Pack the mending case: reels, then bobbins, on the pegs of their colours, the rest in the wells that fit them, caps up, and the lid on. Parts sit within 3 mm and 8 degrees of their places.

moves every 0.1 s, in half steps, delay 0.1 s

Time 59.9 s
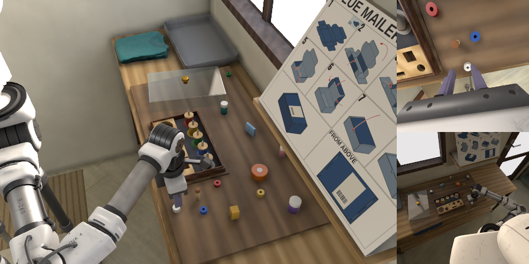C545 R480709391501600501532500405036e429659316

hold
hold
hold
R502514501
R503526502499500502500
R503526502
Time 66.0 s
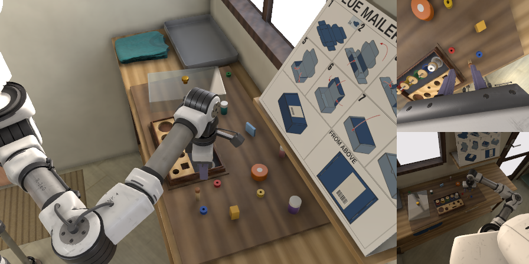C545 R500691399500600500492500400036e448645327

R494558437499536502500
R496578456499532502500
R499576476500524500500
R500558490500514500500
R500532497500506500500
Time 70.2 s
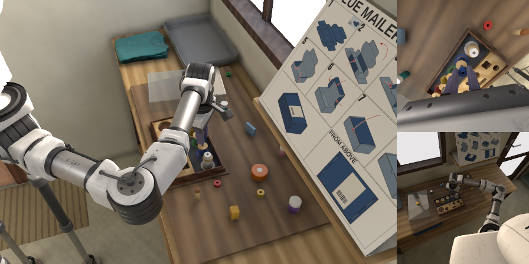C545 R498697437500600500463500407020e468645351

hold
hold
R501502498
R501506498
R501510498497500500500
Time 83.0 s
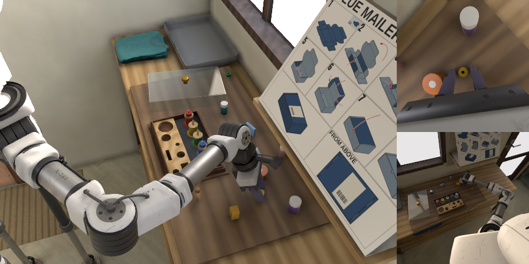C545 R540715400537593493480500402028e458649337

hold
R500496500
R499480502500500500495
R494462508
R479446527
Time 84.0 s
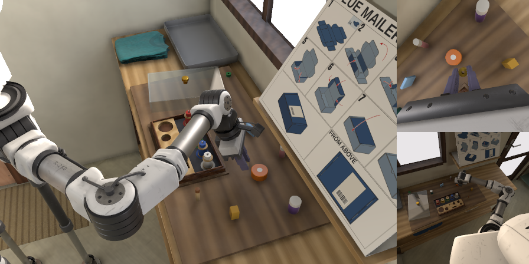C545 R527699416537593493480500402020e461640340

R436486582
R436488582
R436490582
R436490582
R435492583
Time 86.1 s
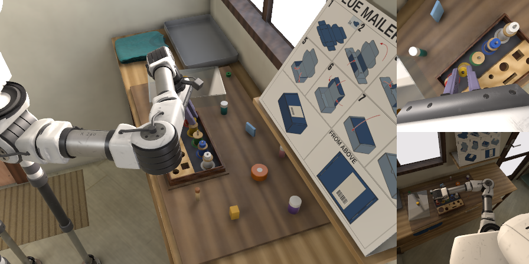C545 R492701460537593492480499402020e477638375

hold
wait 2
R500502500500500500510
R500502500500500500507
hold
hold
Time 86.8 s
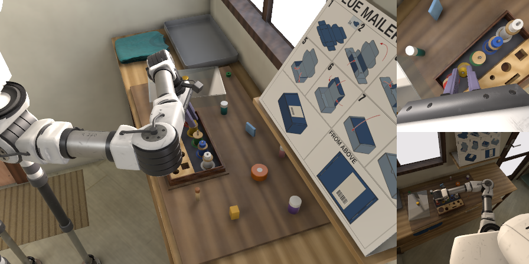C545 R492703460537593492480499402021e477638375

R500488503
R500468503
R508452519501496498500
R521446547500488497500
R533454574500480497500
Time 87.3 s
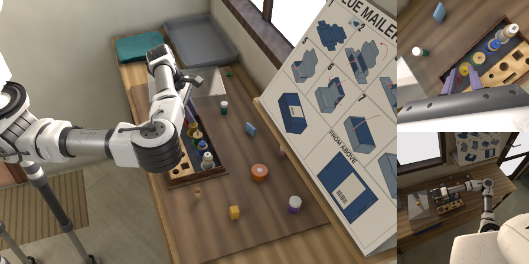C545 R493697462538592492481500402027e477636376

R538472591501474496500
R542486599499472494510
R545496601501470493500
R544502603501466493500
R544506603503464492500
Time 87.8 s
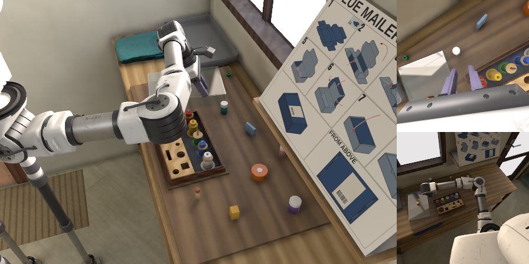C545 R503690486542591501504499400027e479633394

R544508603503464492500
R544510603503464492500
R544512603503466492500
R542516602503466492500
R541524601505468494500
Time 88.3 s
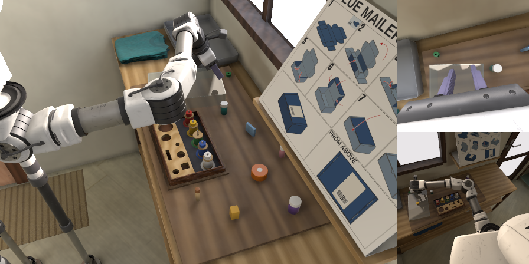C545 R514692514544588516536500407037e478637414

R540532598505470494500
R536546587505472494500
R530558572504476495500
R521560547502484497500
R511550524
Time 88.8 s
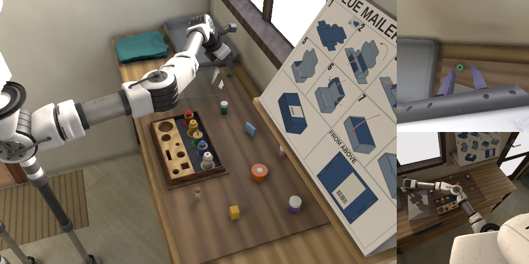C545 R524702538541586530559500419037e472647433

R504532508
R502514501
R501504498501500498500
hold
hold
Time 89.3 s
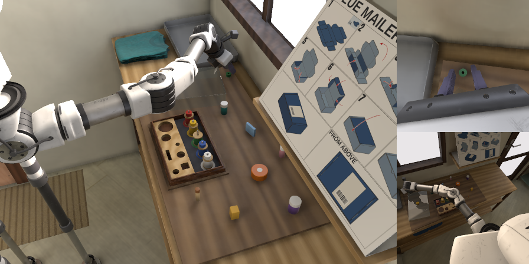C545 R525709541542585532562500421037e471651437

R498514503
R498528506
R499530504
R500518500
R498508499
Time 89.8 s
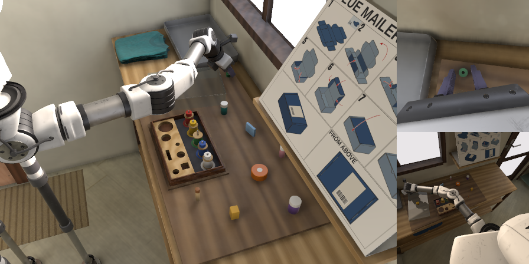C545 R525713542542585533562500421037e470653438

hold
hold
R500502500500500500480
hold
hold
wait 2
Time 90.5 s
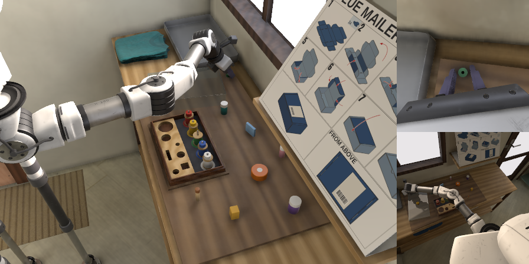C545 R525714542542585533562500421025e470654438

hold
R500490500
R500470497500498500495
R497446485
R492428465
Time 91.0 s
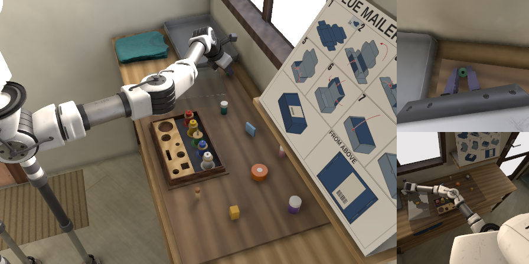C545 R525710541541585533562500422020e470653437

R483430444
R475444425
R471460411
R470474403
R468484401
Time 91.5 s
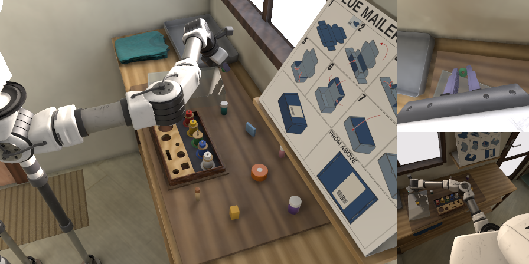C545 R519696522542585533562500422020e478643417

R468492401
R469496400
R469498400
R468498398
R468498398
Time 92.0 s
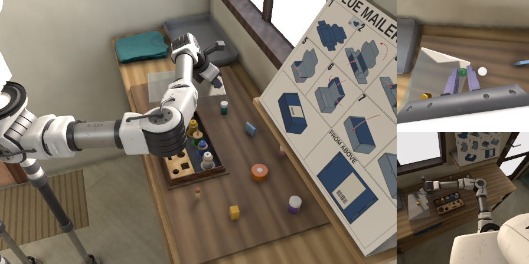C545 R511694496541585533562500422020e480639388

R469498400
R468498401500500500500
R467500400
R468502398
R471504404
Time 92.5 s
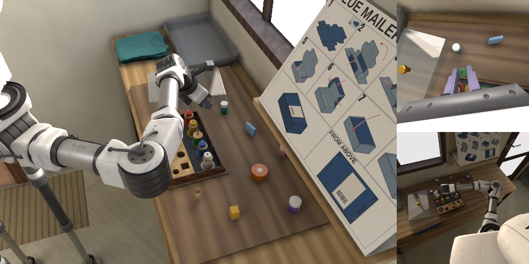C545 R502693469541585534562500422020e473638361

R474508411
R477512429
R484514452
R494512475
R497508490
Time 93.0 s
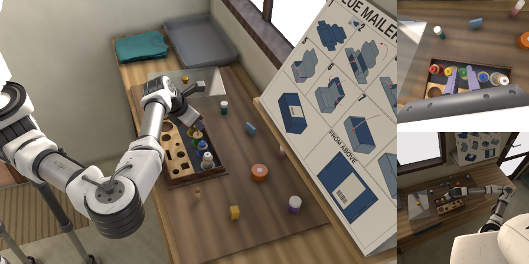C545 R496695450541585534562501422020e461639341

R498504499498500499500
hold
hold
R499502502
R496506502
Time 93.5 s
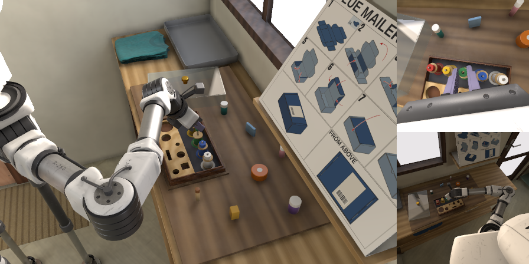C545 R496696449541585533562500422020e460639340

R497512500498500499500
R500516500
R500520500
R500522500
R500520500
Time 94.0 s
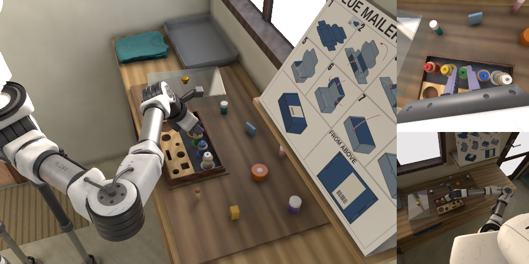C545 R495700450542585532562499422020e461641341

R500516500
hold
hold
hold
R503500500500500500510
R503500500500500500507
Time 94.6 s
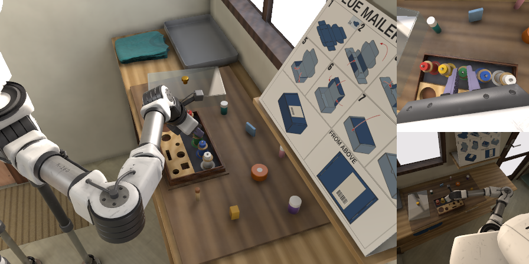C545 R495703450542585533562499422020e461643341

R500500500
hold
hold
hold
R501490498
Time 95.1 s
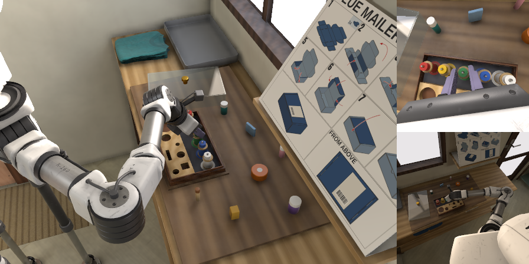C545 R495703450542585532562499422027e461643341

R501472496
R509462476498504503500
R522464443494510511500
R531476415490514515511
R535492400488518519500
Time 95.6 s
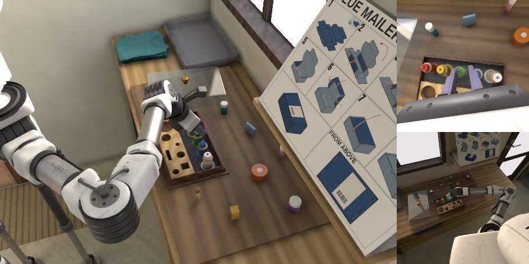C545 R498696444540587529560499420027e458638337

R537502394487522523500
R536510396486522524500
R535512398486524527500
R535514398486524527500
R535516398489524527500
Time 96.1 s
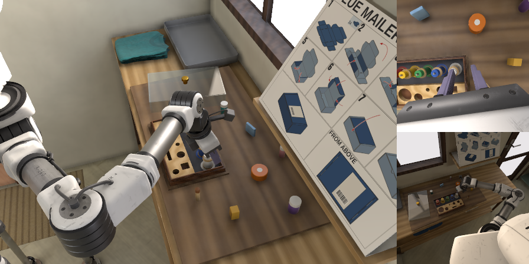C545 R507697416525596512543500410038e449634330

R535518398490522525500
R532520401493520522500
R532520408495518519500
R527522427496512515500
R520522452497506508500
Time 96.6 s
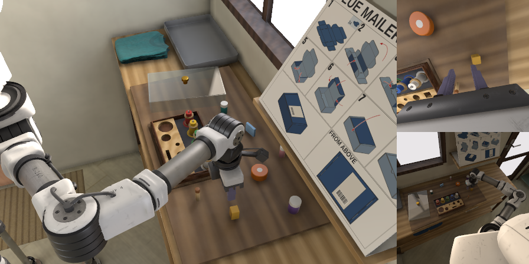C545 R517701389504600501524501403038e447635328

R510518475498502503500
hold
hold
hold
hold
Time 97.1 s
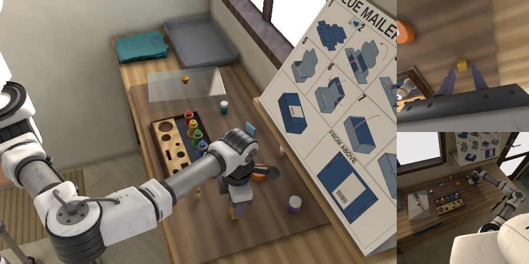C545 R519705382500600500521500402038e448636328

R502516501
R503530502
R503530502
R502522501500498500500
hold
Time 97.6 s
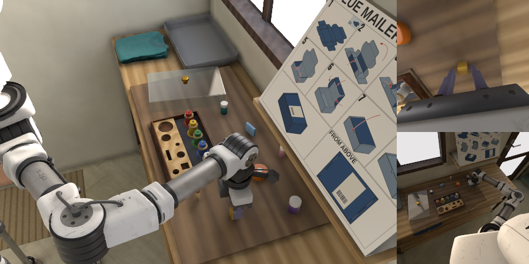C545 R520709383500600500521500402038e448638328

R500504500
R500500500500500500481
hold
hold
hold
hold
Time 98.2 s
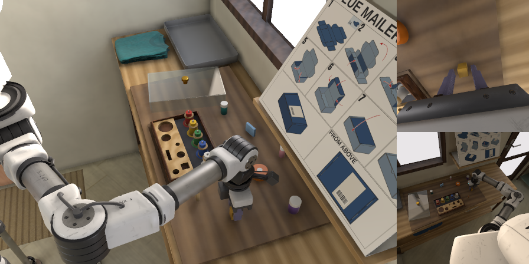C545 R520711383500600500522500403030e449639328

hold
R500498500
R498486503
R490470510501500498496
R472462529505498497500
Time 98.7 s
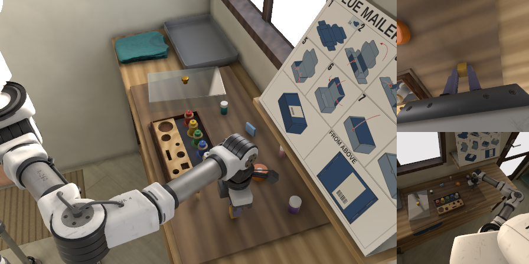C545 R519709383500600500522500402021e449639328

R453462550509496495500
R441468566512496494500
R436472572513496493500
R435476573515494491500
R434480575517494491500
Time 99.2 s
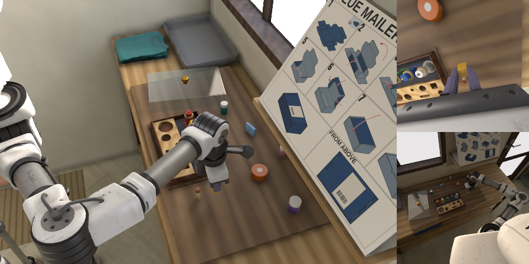C545 R505700399506599510526508404021e443635325

R434486575517494491500
R434492575516494492500
R441504568514494496500e504524501
R450516557511496496500e506526499
R468526538
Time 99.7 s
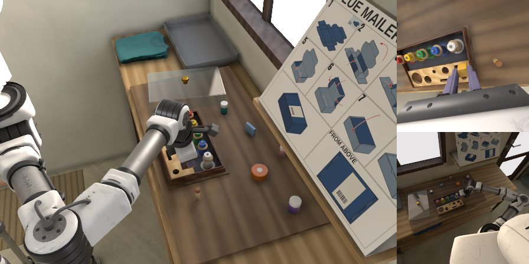C545 R488698418512596524532519407021e441637322

R484526518503498500500
R495518506
hold
hold
hold
R498506499501500498500
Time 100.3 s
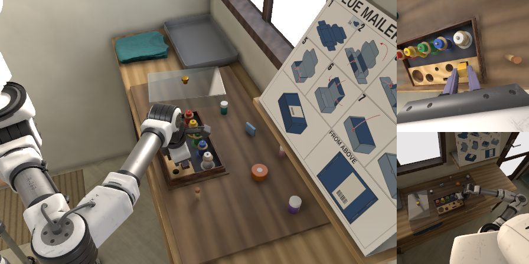C545 R485702422513596526533521408021e442641323

R498510499
R500512500
R500510500
R498506499
R497504498497502500500
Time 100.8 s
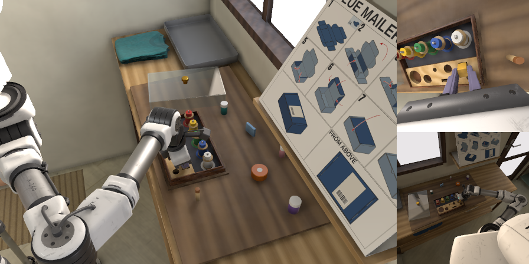C545 R485705421513595527533521408021e442642322

R497504500485502506500
R501506506470500515500
R502510507465500518500
R502512507468500518500
R501510506480500510500
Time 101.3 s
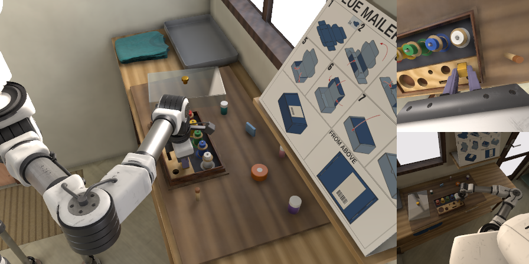C545 R485707422503600506531505405021e452636332

R502510504
R502506501
hold
R500502500500500500500
hold
R500502500500500500510
R500502500500500500506
hold
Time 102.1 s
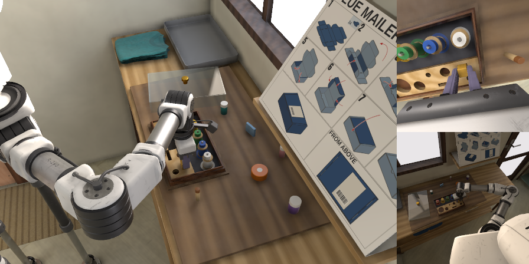C545 R485708423501600500531500405021e457634337

hold
hold
hold
R500498500
R500484500
R501470496
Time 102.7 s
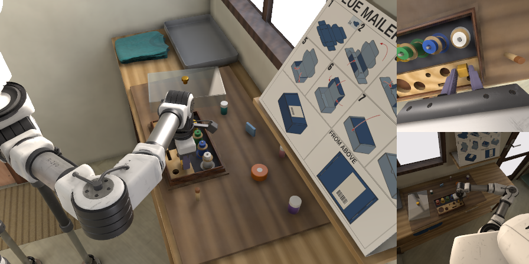C545 R485708423501600500531500405027e457634337

R509464476
R517468450
R526478429
R530490417
R529498418
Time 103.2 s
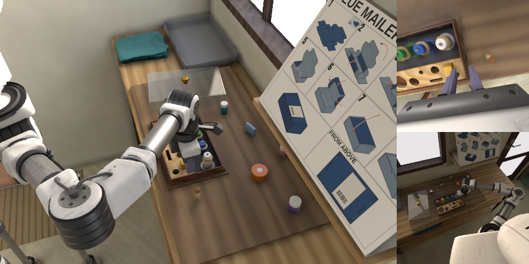C545 R489700411501600500531500405027e450630331

R524500427
R516500447
R512500466
R506500482
hold
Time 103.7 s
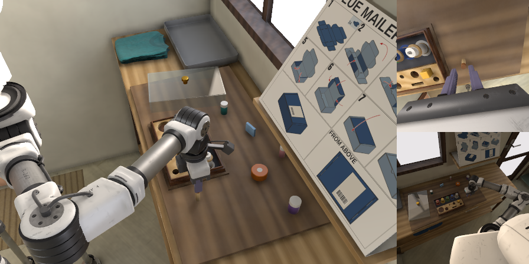C545 R494700396500600500531500405027e441631323

hold
hold
R502514501499498502500
R503526502
R503532502
R502530501
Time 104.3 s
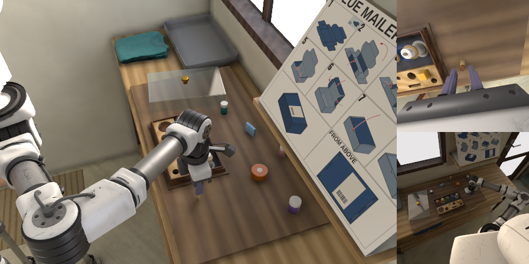C545 R495703396500600500532500405027e441632324

R500524500
R500514500
R500506500
hold
R500500500500500500483
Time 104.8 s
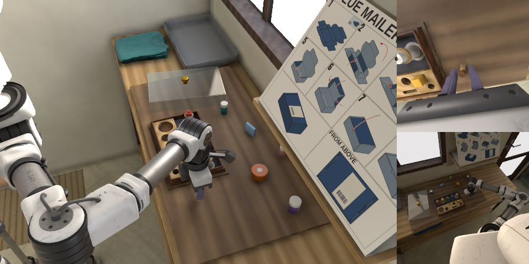C545 R495708396500600500532500405027e442635324

hold
hold
hold
R500498500500500500497
R499482502
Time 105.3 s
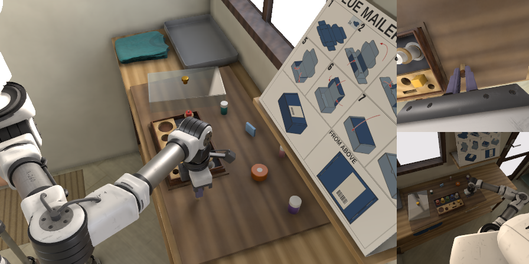C545 R495708396500600500532500405012e442635324

R497462508500500500497
R489444530
R481438556e523476523
R474450579e537476537
R470468593e547480544
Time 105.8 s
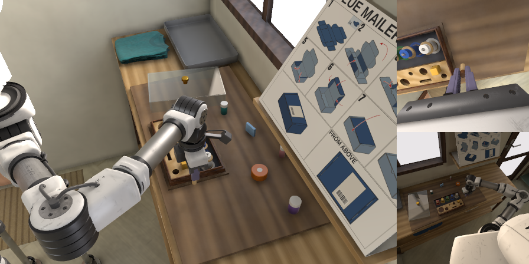C545 R492696405500600500532500405012e444630326

R468482599
R466492598
R465500600
R466506598
R471518589
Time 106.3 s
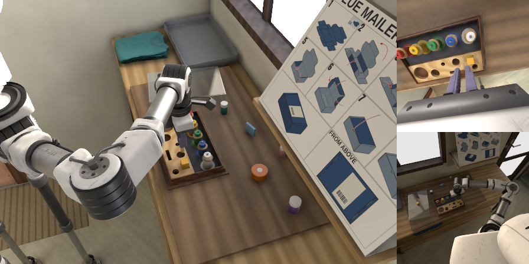C545 R483693431500600499532499405012e458625342

R476528575
R485532549
R493530522
R498518506
hold
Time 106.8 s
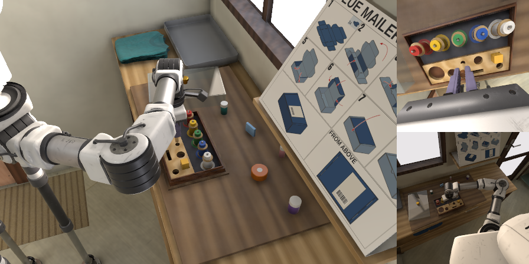C545 R478700445500600499532499405012e468627356

R500500500
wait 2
R501504498
R502508497
R503510500
R502512501
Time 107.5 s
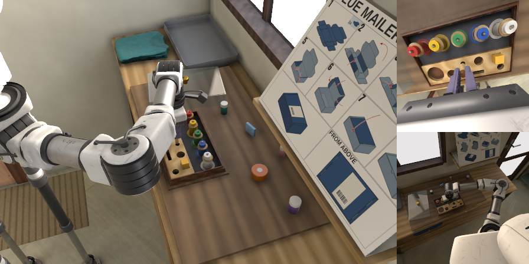C545 R479701444500600500532500405012e468628356

R500516500
R498518499
R500516500
R500512500
hold
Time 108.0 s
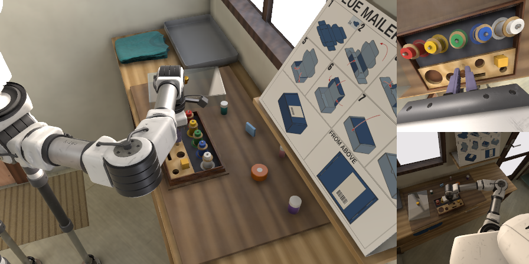C545 R479705445500600500532500405012e469629356

hold
hold
hold
R500502500500500500506
hold
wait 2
